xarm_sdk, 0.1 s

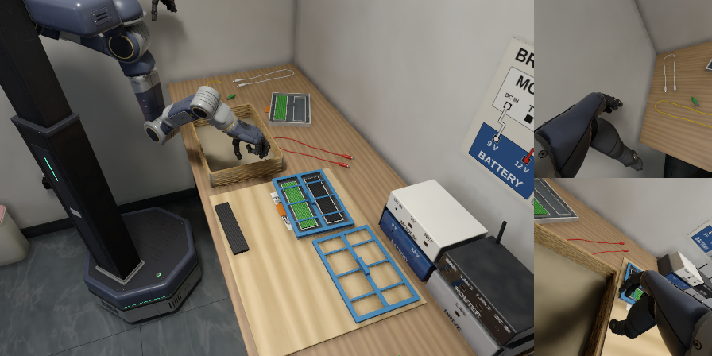R 141 -553 114, 0 -2 -100, 61 -79 1, 52, tips 15 13 125, 24 80 125, 6 80 125, -10 40 66, -21 39 59. L 487 23 357, 0 0 -100, -100 0 0, 96, tips 15 12 123, 21 -106 124, 4 -106 125, -13 -107 122, -28 -104 102. Base. Camera -590 -1001 804, 65 35 -68, 47 -88 0
right.set_servo_cartesian([141.1, -552.8, 114.2, 179.2, 0.4, 37.6])
right.set_gripper_position(464)
right.move_thumb(15.2, 12.7, 124.5)
right.move_index(23.8, 80.4, 125.3)
right.move_middle(6.3, 79.8, 125.2)
right.move_ring(-10.0, 40.3, 66.2)
right.move_little(-21.4, 38.7, 59.2)
left.set_servo_cartesian([486.9, 22.9, 357.4, 179.9, 0.1, -90.0])
left.set_gripper_position(850)
left.move_thumb(15.0, 12.0, 123.1)
left.move_index(21.1, -105.7, 124.2)
left.move_middle(4.0, -106.2, 125.3)
left.move_ring(-12.5, -106.9, 121.5)
left.move_little(-28.1, -104.4, 102.2)
base.move(0.0, 0.0, 0.0)

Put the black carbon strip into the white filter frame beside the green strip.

right.set_servo_cartesian([89.5, -565.7, 102.4, 179.2, 0.4, 41.1])
right.move_thumb(14.5, 13.3, 124.6)
right.move_index(23.8, 80.6, 125.3)
right.move_middle(6.3, 79.9, 125.2)
right.move_little(-20.8, 38.9, 58.5)
left.set_servo_cartesian([486.7, 22.8, 357.4, 179.9, 0.0, -90.0])
base.move(-0.2, -0.1, 0.0)
